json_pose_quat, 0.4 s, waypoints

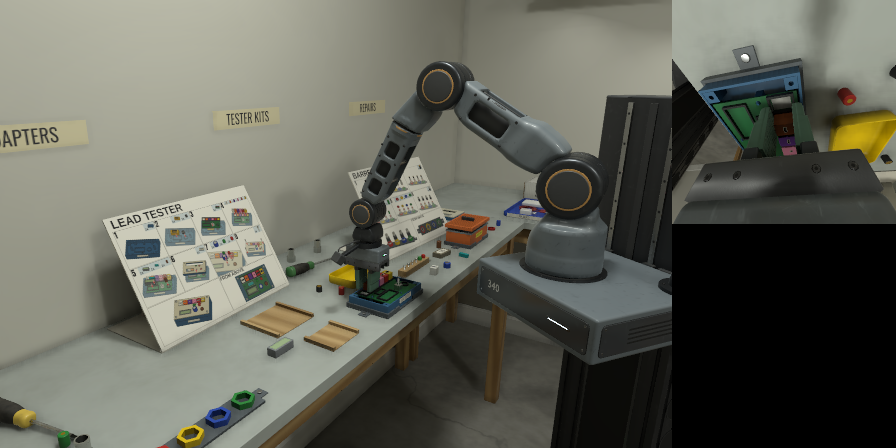R 322 -349 52, -1 0 -100, 56 -83 0, 23. Base. Camera 792 707 540, -33 -90 -28, -94 35 -1
{"arm": {"position": [0.322, -0.349, 0.052], "rotation": [0.001, 0.956, 0.292, -0.004], "gripper": 0.023}, "base": [0.000, 0.000, 0.000]}

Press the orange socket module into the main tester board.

{"arm": {"position": [0.322, -0.350, 0.038], "rotation": [0.002, 0.956, 0.292, -0.003], "gripper": 0.000}}
